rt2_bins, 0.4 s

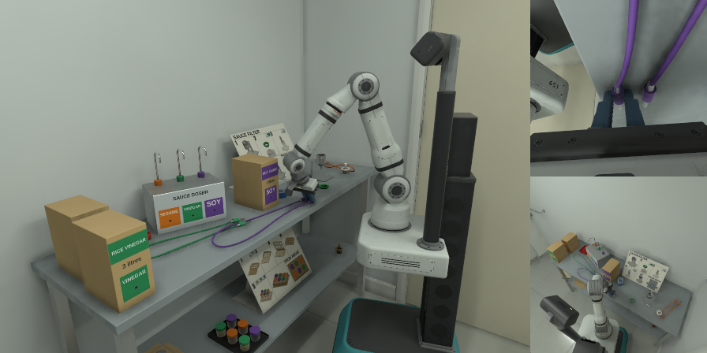R 379 2 835, -18 -50 -85, 94 -34 0, 15. Base. Camera 91 1397 1370, 32 -90 -29, -95 -32 -4

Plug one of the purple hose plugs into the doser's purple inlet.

0 136 136 160 128 128 135 254 128 128 128
